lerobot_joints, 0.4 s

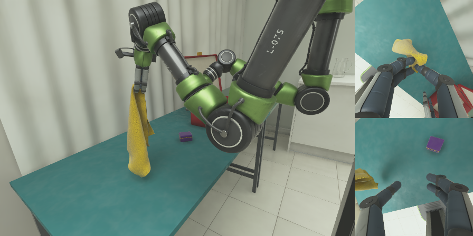R joints -8 -6 126 37 -78 117, 497 -92 240, 38 8 -92, -29 -93 -20, 53, tips 0 -35 146, 12 34 147, -12 35 147. L joints -2 14 127 27 -91 146, 573 150 361, 31 -3 -95, 67 -70 24, 0, tips 0 10 144, 12 -6 146, -12 -4 145. Torso joints 708. Base. Camera 86 604 473, 56 -76 -33, -82 -58 -4
{"right_j1.pos": -8.2, "right_j2.pos": -6.1, "right_j3.pos": 126.3, "right_j4.pos": 37.0, "right_j5.pos": -78.3, "right_j6.pos": 116.7, "right_grip.pos": 42, "right_thumb_x.pos": 0.0, "right_thumb_y.pos": -35.5, "right_thumb_z.pos": 145.6, "right_index_x.pos": 11.5, "right_index_y.pos": 33.9, "right_index_z.pos": 147.0, "right_middle_x.pos": -11.5, "right_middle_y.pos": 34.6, "right_middle_z.pos": 146.7, "left_j1.pos": -2.2, "left_j2.pos": 14.2, "left_j3.pos": 126.6, "left_j4.pos": 26.6, "left_j5.pos": -90.7, "left_j6.pos": 146.0, "left_grip.pos": 0, "left_thumb_x.pos": 0.0, "left_thumb_y.pos": 10.0, "left_thumb_z.pos": 144.4, "left_index_x.pos": 11.5, "left_index_y.pos": -6.0, "left_index_z.pos": 146.0, "left_middle_x.pos": -11.5, "left_middle_y.pos": -3.9, "left_middle_z.pos": 145.1, "t1.pos": 708.1, "forward.pos": 0.0, "left.pos": 0.0, "turn_left.pos": 0.0}

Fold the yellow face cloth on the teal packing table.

{"right_j1.pos": -7.3, "right_j2.pos": -8.2, "right_j3.pos": 126.3, "right_j4.pos": 43.1, "right_j5.pos": -76.7, "right_j6.pos": 97.6, "right_grip.pos": 42, "right_thumb_x.pos": 0.0, "right_thumb_y.pos": -35.9, "right_thumb_z.pos": 145.5, "right_index_x.pos": 11.5, "right_index_y.pos": 34.1, "right_index_z.pos": 146.9, "right_middle_x.pos": -11.5, "right_middle_y.pos": 34.0, "right_middle_z.pos": 147.3, "left_j1.pos": -3.7, "left_j2.pos": 20.6, "left_j3.pos": 117.5, "left_j4.pos": 32.4, "left_j5.pos": -93.0, "left_j6.pos": 137.0, "left_grip.pos": 0, "left_thumb_x.pos": 0.0, "left_thumb_y.pos": -20.8, "left_thumb_z.pos": 124.5, "left_index_x.pos": 11.5, "left_index_y.pos": 18.7, "left_index_z.pos": 131.4, "left_middle_x.pos": -11.5, "left_middle_y.pos": 18.6, "left_middle_z.pos": 132.3, "t1.pos": 708.1, "forward.pos": 0.0, "left.pos": -0.1, "turn_left.pos": 0.0}
